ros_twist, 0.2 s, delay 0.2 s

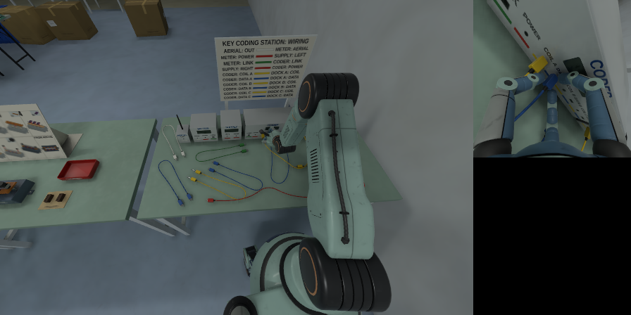R 623 -122 52, 78 -7 -62, 21 -91 37, 27, tips 0 -22 146, 17 10 145, -20 12 146. Base. Head -11 56. Camera 39 196 767, 54 -11 -83, -19 -98 0

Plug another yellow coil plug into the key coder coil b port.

twist: {linear: {x: -0.124, y: -0.048, z: 0.103}, angular: {x: 0.00, y: 0.04, z: 0.51}}
gripper: {position: 0.031}
thumb: {thumb_x: 0.000, thumb_y: 0.000, thumb_z: 0.000}
index: {index_x: -0.004, index_y: -0.009, index_z: -0.002}
middle: {middle_x: 0.000, middle_y: 0.000, middle_z: 0.000}
cmd_vel: {linear: {x: 0.000, y: 0.000}, angular: {z: 0.00}}
head: {pan: 0.00, tilt: 0.00}
